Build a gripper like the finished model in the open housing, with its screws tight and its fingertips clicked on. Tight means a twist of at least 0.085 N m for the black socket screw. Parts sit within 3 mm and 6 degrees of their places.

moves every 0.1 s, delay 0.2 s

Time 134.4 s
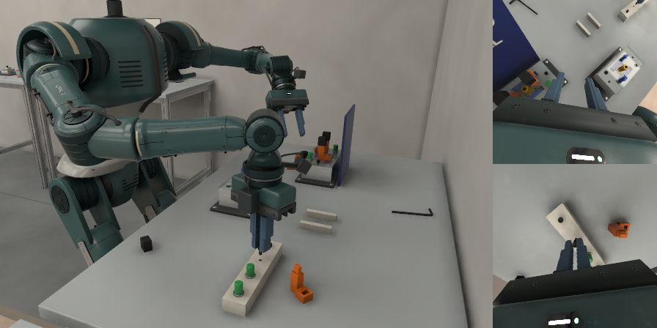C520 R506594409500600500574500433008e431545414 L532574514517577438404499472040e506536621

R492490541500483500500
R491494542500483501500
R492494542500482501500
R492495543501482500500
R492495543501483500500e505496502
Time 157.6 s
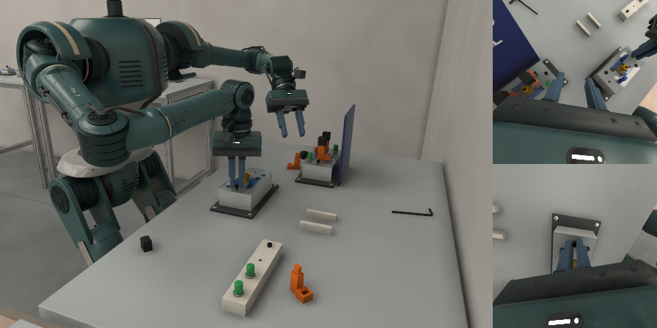C520 R494593468500600500400500509008e437549420 L532574514517577438404499472040e506536621

hold
hold
R500500501500477500510
R500500501501454500509
R500500500501445501500
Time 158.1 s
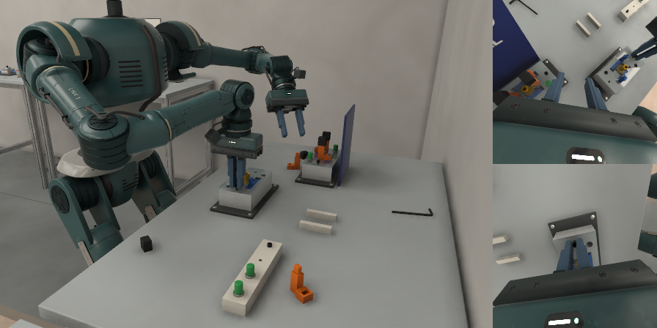C520 R494593468500600500407500537008e437550420 L532574514517577438404499472040e506536621

R500500499500445500500
R500500500500444500500
R499500500500444500500
R500499500500444500500
R500500499500445500500
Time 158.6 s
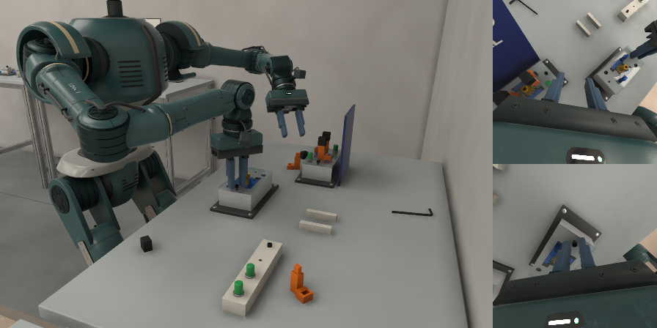C520 R493593469499600500422500438017e438545419 L532574514517577438404499472040e506536621

R500500500501445500500
R500500500501445501500
R500500500500444500500
R500500500500444500500
R500500500500445500500
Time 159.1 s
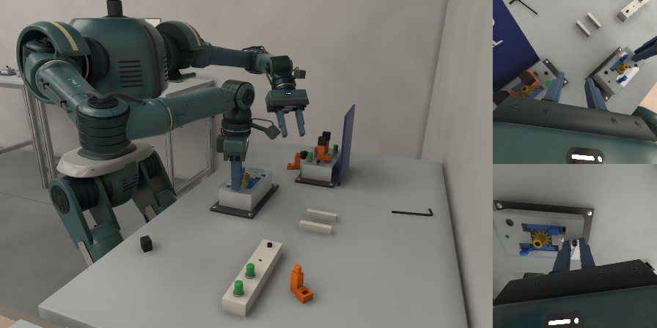C520 R494593468499600500513500401017e439541418 L532574514517577438404499472040e506536621

R500499500501444500500
R500500500501444500500
R500500500500445500500
R500500500500445500500
R500500500500444501500
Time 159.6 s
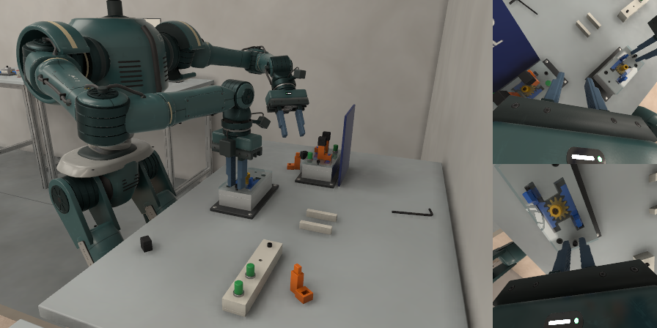C520 R493593468500600500592500461017e439538417 L532574514517577438404499472040e506536621

R500500500500445501500
R500500500500445500500
R500500500501444500500
R500500500501444500500
R500500500500445500500
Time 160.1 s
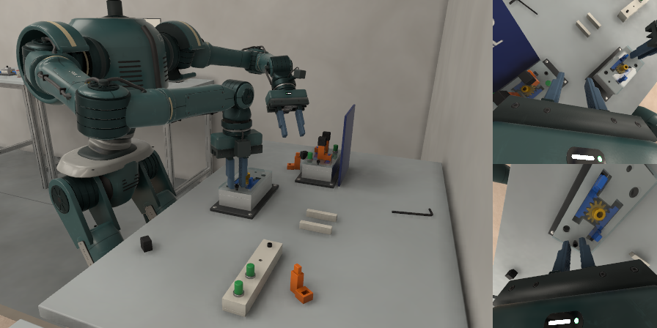C520 R493593468500600499587500550017e439536417 L532574514517577438404499472040e506536621

R500500500500445500500
R500500500500444501500
R501500500500452500483
R501500500500490500500
R500500500500531500500
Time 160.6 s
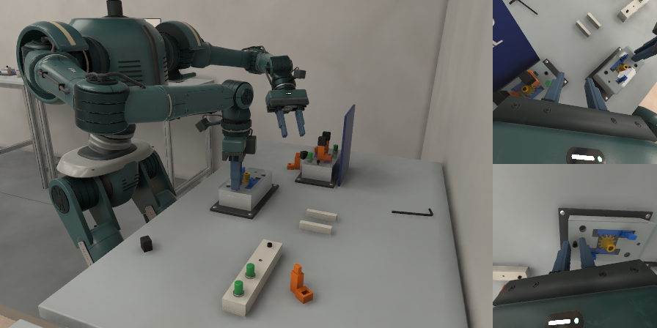C520 R493593468500600500501500600017e439533417 L532574514517577438404499472040e506536621

R499500500500552500500
R500500500500556500500
R500500500499555500500
R500500500499556500500
R500500500500556500500
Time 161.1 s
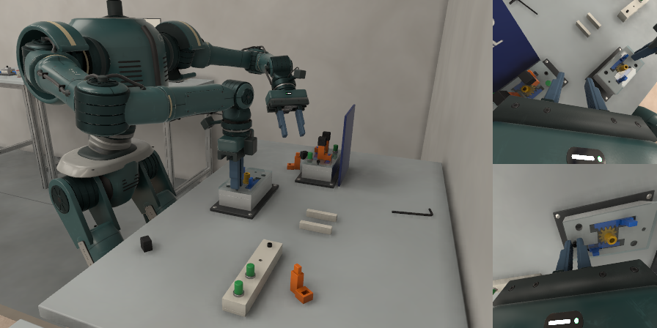C520 R494593469500600500554500584009e439535417 L532574514517577438404499472040e506536621

R500500499500555499500
R500500499500555499500
R500500499499556500500
R500500499499556500500
R499500499500555500500
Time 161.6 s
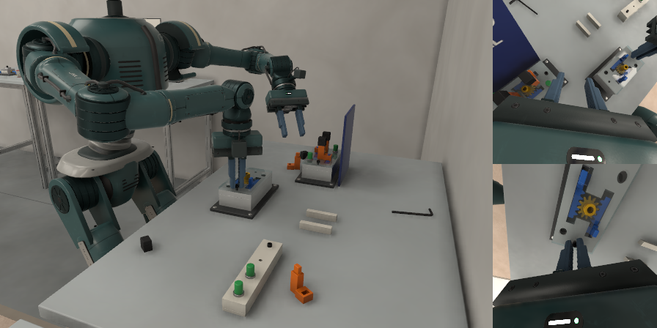C520 R494593469500600500600500497009e439538418 L532574514517577438404499472040e506536621

R499500499500555500500
R499500499499556500500
R499500500499556500500
R499500500499556500500
R499500500500555500500
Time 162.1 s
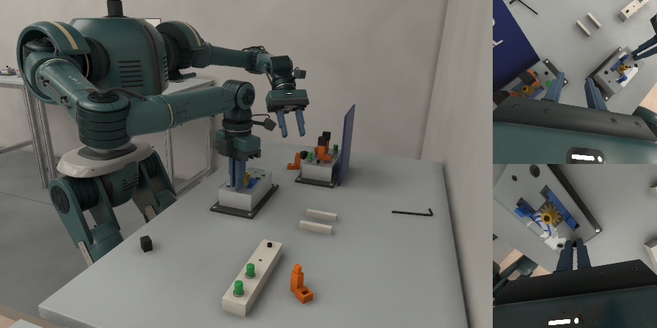C520 R494593469500600500558500418009e439541418 L532574514517577438404499472040e506536621

R499500500500555500500
R499500500500555500500
R499500500500555500500e499504501
R499500500500556500500
R499500500500556500500
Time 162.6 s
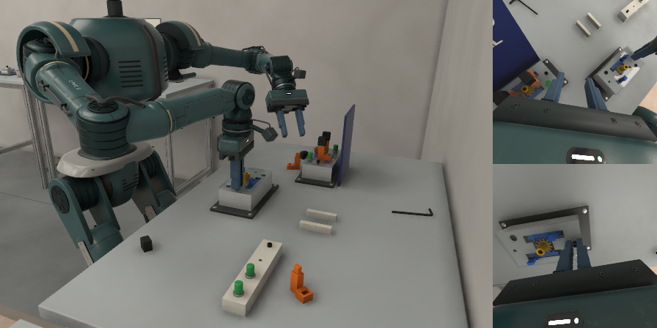C520 R494594468500600500459500409009e438544419 L532574514517577438404499472040e506536621

R499500500500555501500
R499500501500555501500
R499500501500556500500
R500500501500552500500
R500500501500532500500
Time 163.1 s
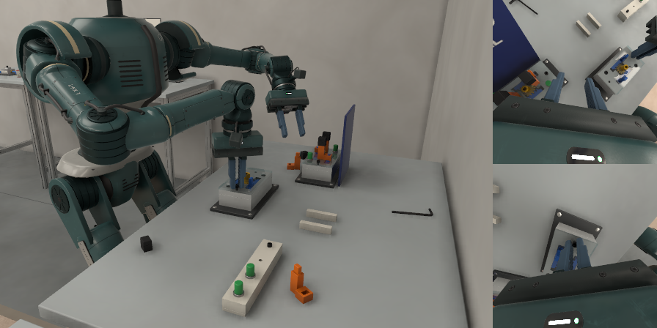C520 R494594468500600501401500488009e437548420 L532574514517577438404499472040e506536621

hold
R500500501500502500500
hold
hold
R500500501500476500510
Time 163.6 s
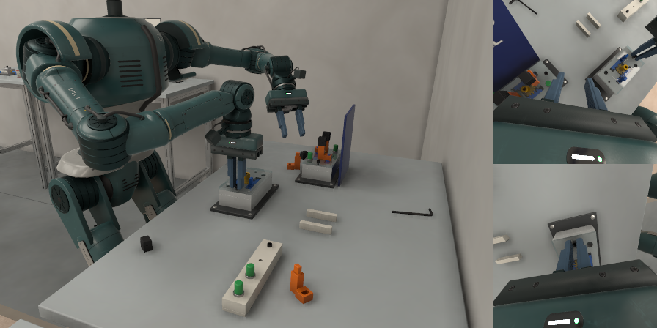C520 R494594468500600501407500538009e437550420 L532574514517577438404499472040e506536621

R500500501500453500508
R500500500500444500500
R500499499500445501500
R500499499500445501500
R500500500501445500500
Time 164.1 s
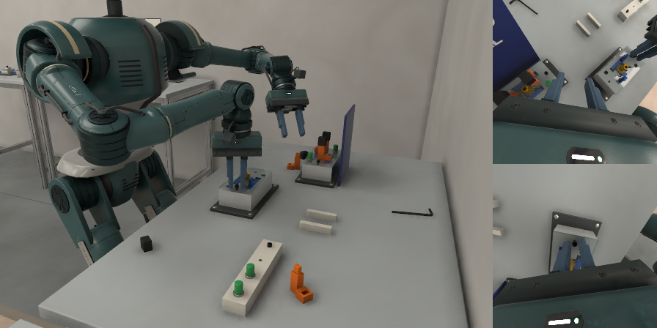C520 R493594469500600500403500474017e438547419 L532574514517577438404499472040e506536621

R500500500501445500500
R499500500500444500500
R500500500500444500500
R500500500500445500500
R500500500501445500500
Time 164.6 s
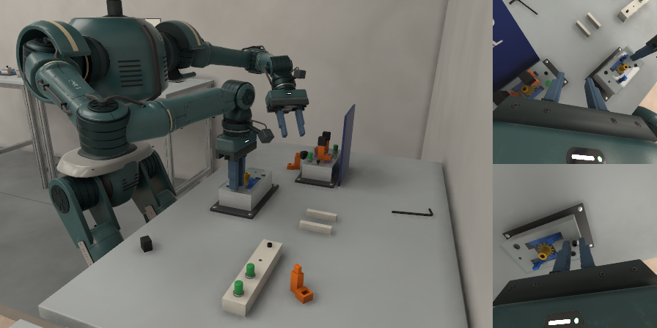C520 R493593469500600500473500404017e438542418 L532574514517577438404499472040e506536621

R500500500501444500500
R500500500500445501500
R500500500500445500500
R500500500500445500500
R500500499500444500500
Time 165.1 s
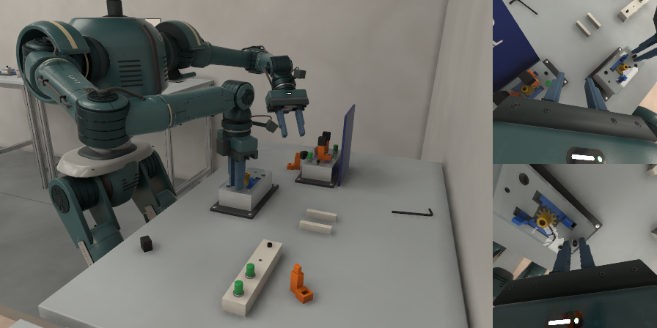C520 R493594468500600500561500420017e439540418 L532574514517577438404499472040e506536621

R500500500500444500500
R500500500501445501500
R500500500501445501500
R501500500500445500500
R500500500500444500500
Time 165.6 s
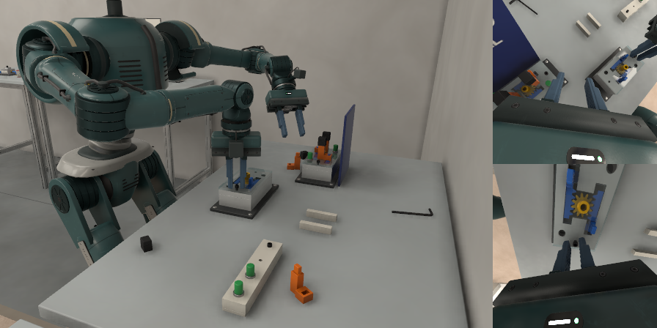C520 R493594468500600500599500511017e439537417 L532574514517577438404499472040e506536621

R500500501500444500500
R500500500500445500500
R500500500500445501500
R500500500500444501500
R500500500501452500483
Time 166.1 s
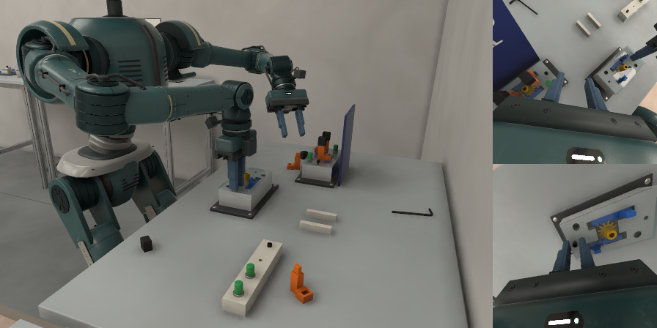C520 R494594469501600500541500591017e439534417 L532574514517577438404499472040e506536621

R500500500500490500500
R500500500500532500500
R500500500500552500500
R500500499500555500500
R500500500499555500500
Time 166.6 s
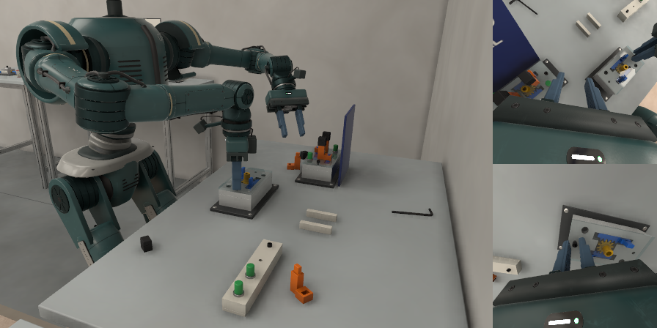C520 R493594469500600500515500599017e439534417 L532574514517577438404499472040e506536621

R500500500499556500500
R500500500500556500500
R500500500500556499500
R500500500500555499500
R500500500499555500500
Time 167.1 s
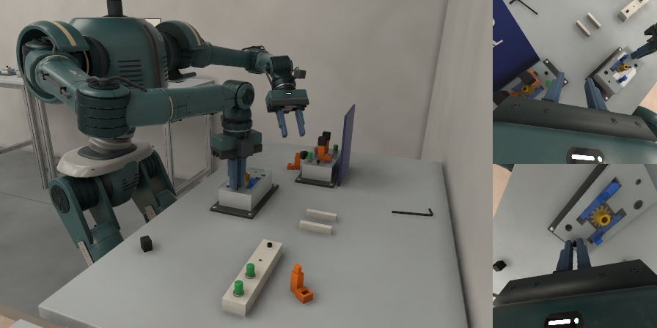C520 R494594469500600500588500547009e439536417 L532574514517577438404499472040e506536621

R499500500500555500500
R499500500500555500500
R499500500500556500500
R499500500499556500500
R499500500499555500500
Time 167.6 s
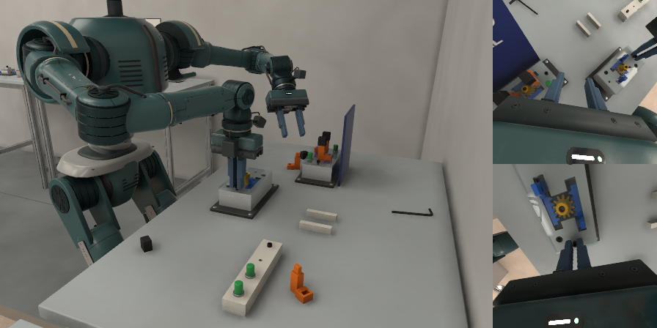C520 R494594469500600500580500440009e439540418 L532574514517577438404499472040e506536621

R499500500500555500500
R499500500500555500500
R499500500500556500500
R499500500500556500500
R499500500500555500500e500503501
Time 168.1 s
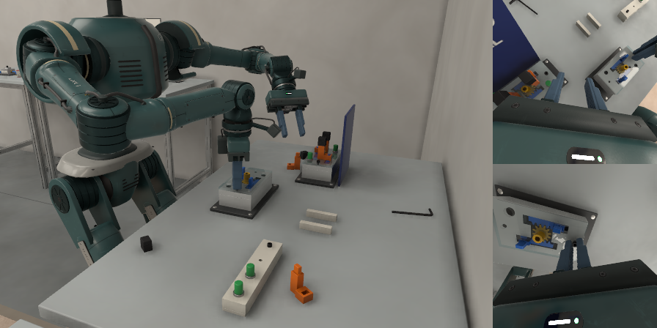C520 R494594468500600500489500401009e438543418 L532574514517577438404499472040e506536621

R499500500500555501500
R499500500500556501500
R499500500499556500500
R499500500499555500500
R500500500500555500500
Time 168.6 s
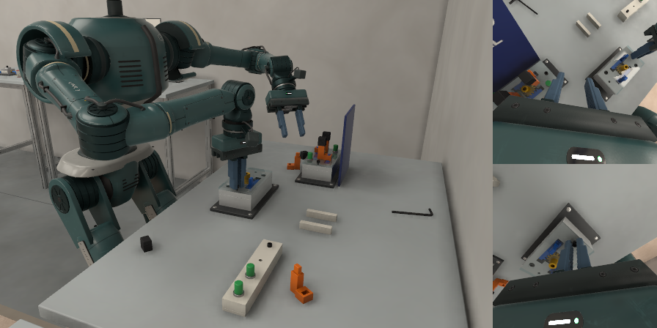C520 R494594468500600501414500449009e438546419 L532574514517577438404499472040e506536621

R500500500500552500500
R500500500500533500500
hold
hold
hold
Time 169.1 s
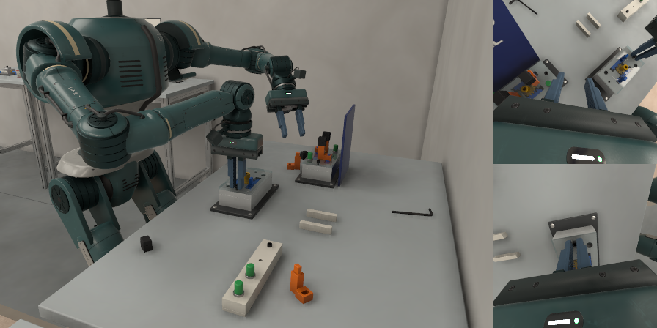C520 R494594468500600500407500537009e437550420 L532574514517577438404499472040e506536621

R500500500500477500510
R500500500500454500508
R500500500500446501500
R499499500500445501500
R500499500501445500500
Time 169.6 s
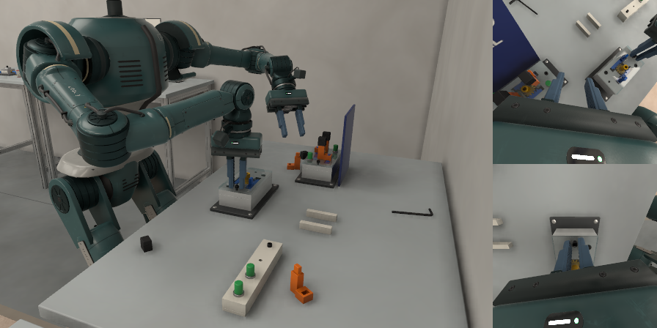C520 R494594468500600500400500495017e438547419 L532574514517577438404499472040e506536621

R500500500501445500500
R500500500500445500500
R500500500500444500500
R500500500500444500500
R500500500500445500500
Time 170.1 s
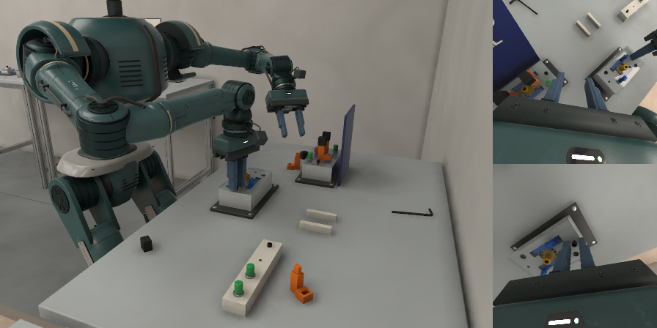C520 R494594468499600500453500412017e438543418 L532574514517577438404499472040e506536621

R500500500501445500500
R500500500501445501500
R500500500500445500500
R500500500500445500500
R500500500500445500500
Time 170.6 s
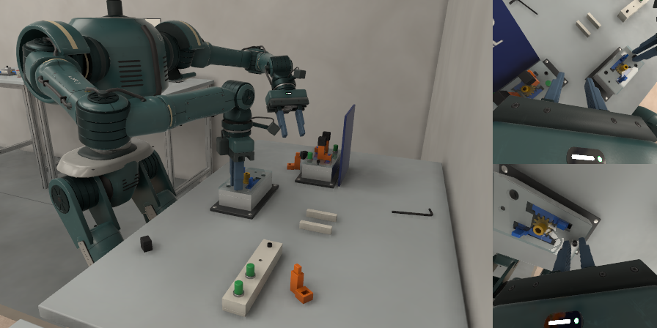C520 R494594468499600500551500414017e439539418 L532574514517577438404499472040e506536621

R500500500501452500483
R500500500500490500500
R500500500500532500500
R500500500500552500500
R500500500500555500500
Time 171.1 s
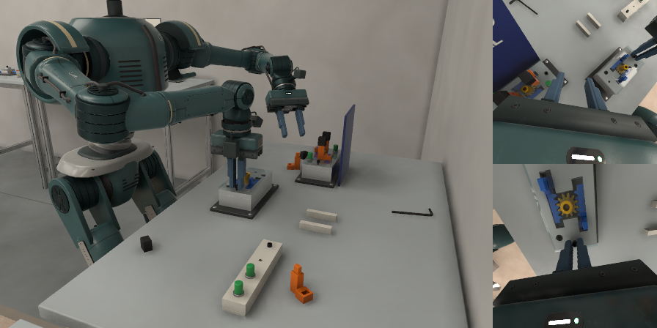C520 R494594468500600499590499455009e439538418 L532574514517577438404499472040e506536621

R500500500500555500500
R500500500500556500500
R500500500499555500500
R500499500499555500500
R500499500500555500500
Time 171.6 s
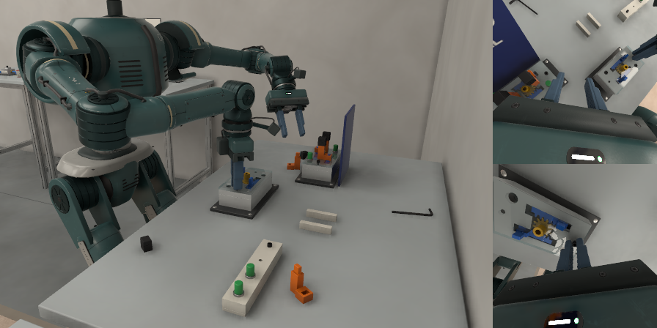C520 R494594468499600500508500400009e438542418 L532574514517577438404499472040e506536621

R500499500500555499500
R500499500499556500500
R500499500500555500500
R500499500500555500500
R500499500500555500500
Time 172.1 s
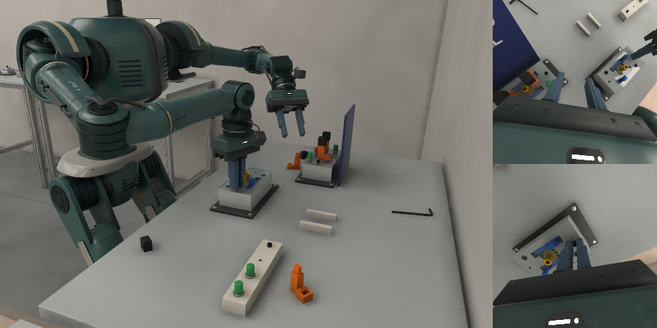C520 R494594469499600500419500441009e438546419 L532574514517577438404499472040e506536621

R500499500499555500500
R500499500499552500500
R500499500500533500500
hold
hold
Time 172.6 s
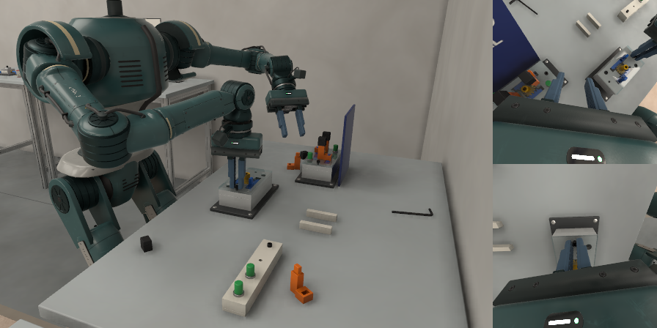C520 R494594469500600500404500527009e437550420 L532574514517577438404499472040e506536621

hold
hold
hold
R499498500
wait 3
R499498500500481500510
R499498500500461500508
R500499500500454500500
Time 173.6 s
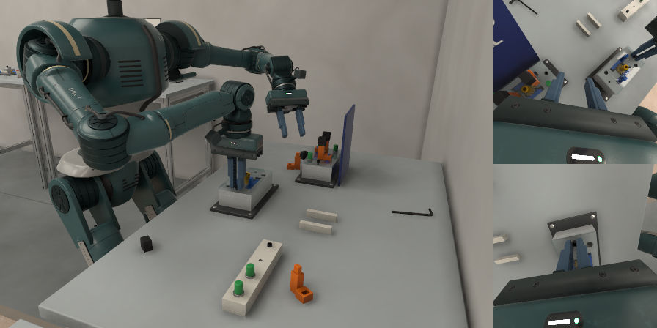C520 R494594469500600501406500534009e437550420 L532574514517577438404499472040e506536621

R500501500500454501500
R500501499500453500500
R500500500500453500500
R500500500500453500500
R500500500500453500500
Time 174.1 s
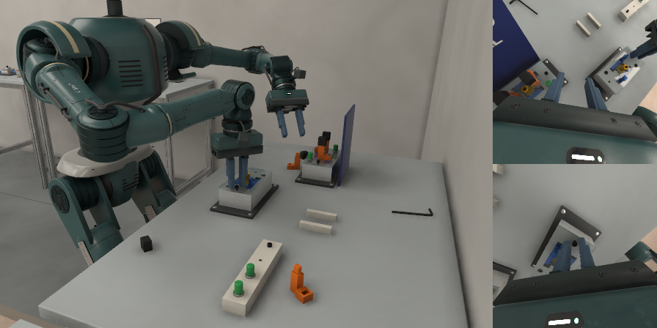C520 R493593468500600500417500444017e438545419 L532574514517577438404499472040e506536621

R500500500500453500500
R500499500501453500500
R500500500500453501500
R500501500500456500500
R500500501500472500500
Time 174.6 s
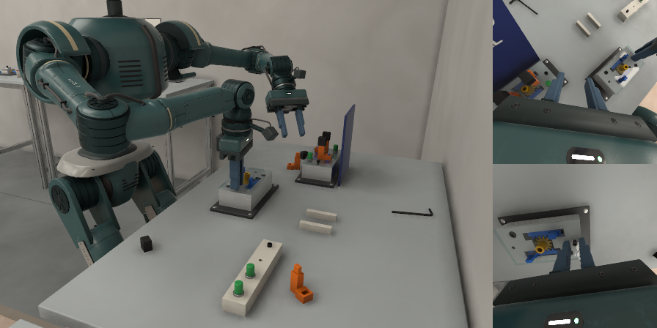C520 R493593468499600500490500400017e438542418 L532574514517577438404499472040e506536621

hold
hold
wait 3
R500501500
hold
hold
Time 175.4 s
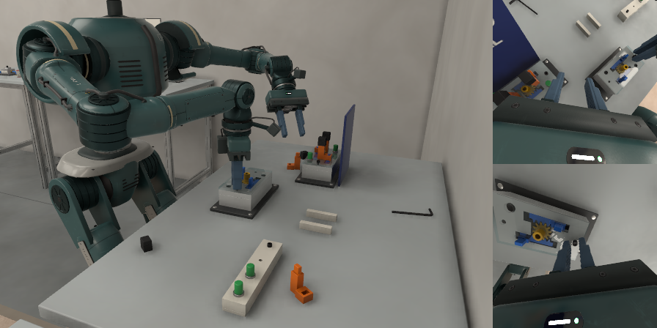C520 R493593469500600499515499401017e439541418 L532574514517577438404499472040e506536621

hold
R500500500500512500483
R500500500500525500500
R500500500500531500500
R500500500500531500500
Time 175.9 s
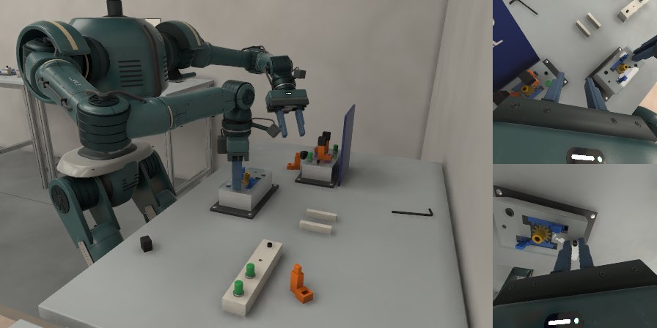C520 R493594468499600499503499400010e439542418 L532574514517577438404499472040e506536621

R500500500500531500500
R500500500500531500500
R500500500500531500500
R500500500499530500500
R500500500499523500500
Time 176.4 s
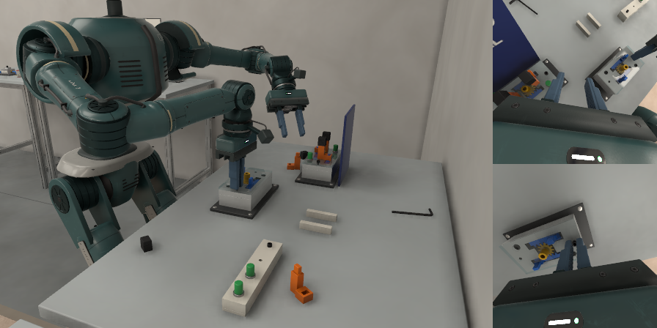C520 R493594469499600501443500418008e438544419 L532574514517577438404499472040e506536621

R500500499500515500500
R500500500500497500500
hold
hold
hold
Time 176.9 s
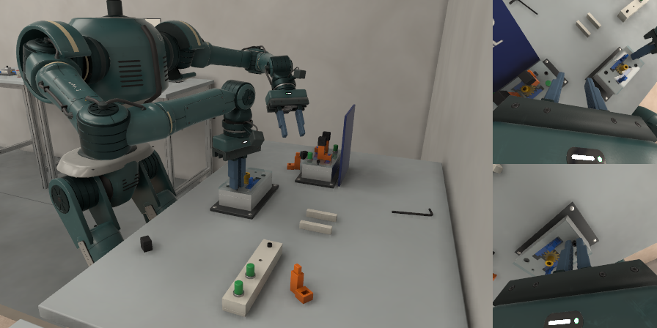C520 R493594469499600500430499429009e438545419 L532574514517577438404499472040e506536621

hold
R500500500500522500500
R500500500500541500500
R500500500500532500500
hold
R500500500500502500500
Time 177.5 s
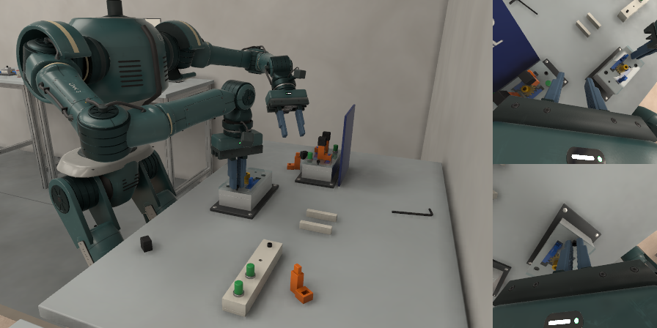C520 R494594469499600500408499460009e438547419 L532574514517577438404499472040e506536621

hold
R500500500500500500510
hold
hold
hold
hold
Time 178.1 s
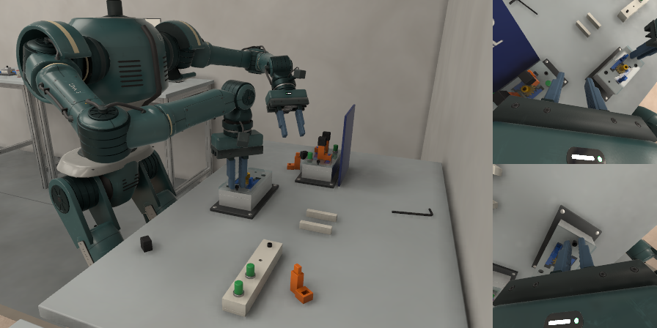C520 R493594469499600500408499461019e438547419 L532574514517577438404499472040e506536621

hold
R500496500 L507497504
R500492499500499500507 L515494510
R503488491500495500500 L524491516
R506486481500489500500 L529489519
R509489471500485500500 L530488519
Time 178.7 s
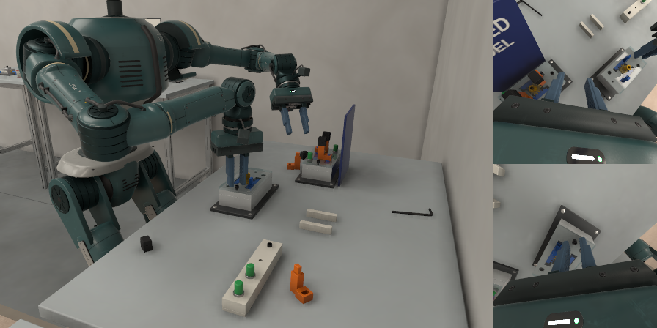C520 R494591468499600501408499460024e438546419 L536572517517577438404499472040e505535622

R511495466500483500500 L527489517500500499500
R512500463500483500500 L520492513
R513501463500482500500 L513495509
R513502463500482500500 L506498504
R512503463500482500500
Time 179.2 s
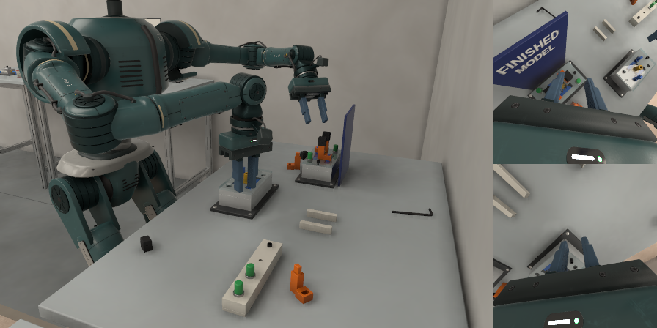C520 R500588449499600500426499433026e435540415 L550567527518576438404500473040e503532625

R512504463500482500500
R513504463500482500500
R513505463500482499500 L500500500
R512506465500483499500
R510509468499484500500
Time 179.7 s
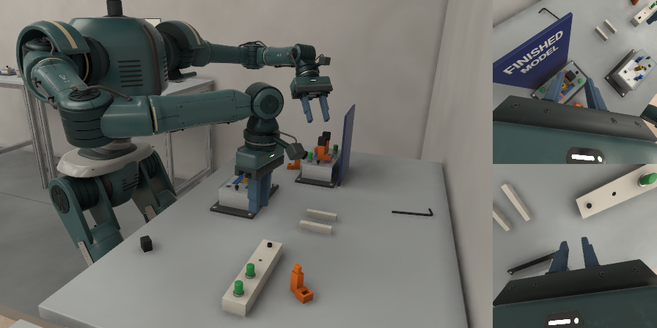C520 R507590429499600500452500412026e434538414 L550566527518576438404500472040e503532625

R509511474499486500500
R506512484500490499500
R503512492500494500500
R501508497500497500500
hold
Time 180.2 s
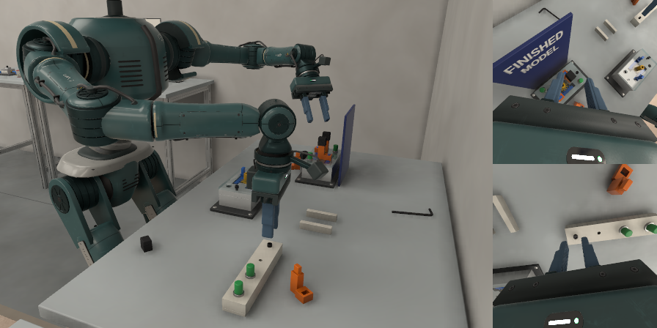C520 R511595418499600500472500404026e436538416 L550566527518576438404500472040e503532625

hold
R500500500
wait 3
R500501500
R500504501
R499506501
R499506500500500499500
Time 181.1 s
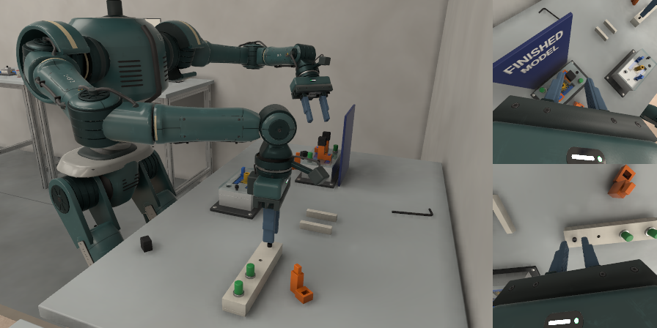C520 R511597417499600500473500404026e437539416 L550566527518576438404500472040e503532625

R500505500
R500506500
R500506500
R500506500
R500506500
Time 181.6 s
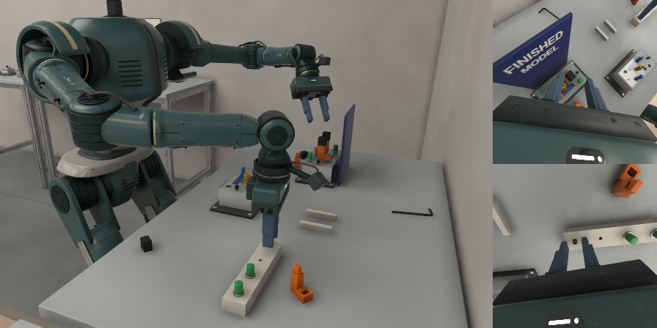C520 R511600417500600500473500404026e436541416 L550566527518576438404500472040e503532625

R500506500
R500506500
R500500500
hold
hold
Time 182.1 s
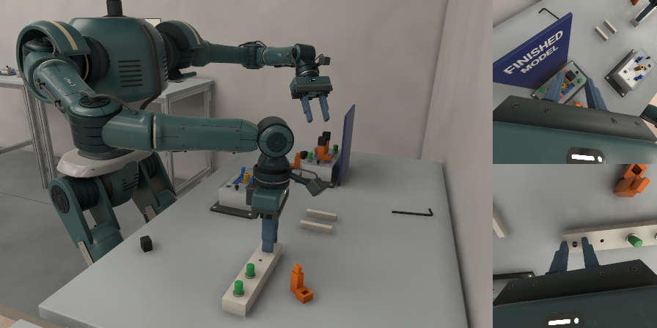C520 R511602417500600500473500404026e436542416 L550566527518576438404500472040e503532625

hold
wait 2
R501500500
R501499500500500500474
hold
hold
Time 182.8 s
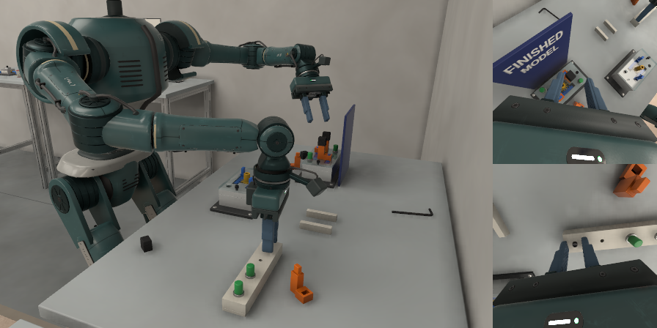C520 R511602418500600500473500404026e436541416 L550566527518576438404500472040e503532625

hold
hold
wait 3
R500496500
R500492500
R500484502500499500500
